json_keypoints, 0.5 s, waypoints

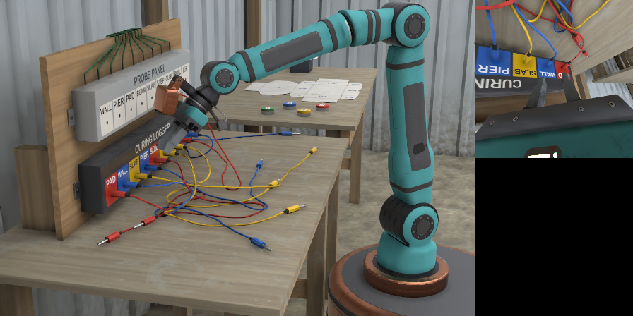R 766 288 161, 62 31 -72, -45 89 0, 32. Camera 594 1914 637, -1 -95 -30, -100 1 -1
{"arm": {"points": [691.8, 250.7, 247.9, 777.9, 264.8, 161.5, 754.6, 311.0, 161.3]}}

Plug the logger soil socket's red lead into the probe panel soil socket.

{"arm": {"points": [704.5, 316.0, 174.5, 784.4, 349.7, 87.6, 750.9, 389.2, 87.5]}}
